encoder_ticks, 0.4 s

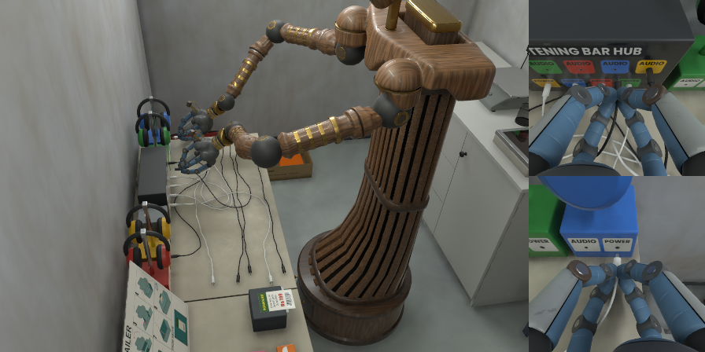R joints 60 86 -129 96 -2 -32 -118, 831 -436 54, 81 1 -59, -41 -71 -57, 5, tips 0 -11 178, 10 1 177, 2 13 179, -13 -2 179. L joints 10 79 -112 91 20 -74 -120, 823 -98 116, 81 0 -59, 42 -70 57, 6, tips 0 12 179, 11 0 177, 2 -14 180, -14 2 179. Torso joints 416. Base. Camera 723 1539 1381, -12 -76 -63, -99 15 1
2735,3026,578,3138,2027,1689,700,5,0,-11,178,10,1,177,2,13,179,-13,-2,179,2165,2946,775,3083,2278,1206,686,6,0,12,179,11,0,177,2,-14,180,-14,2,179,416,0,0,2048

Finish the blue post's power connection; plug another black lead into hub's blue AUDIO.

2722,3017,586,3108,2039,1703,687,0,0,-7,176,7,0,175,0,6,175,-6,0,175,2169,2946,774,3065,2279,1226,678,0,0,8,177,8,0,176,0,-6,176,-9,0,176,416,0,0,2048
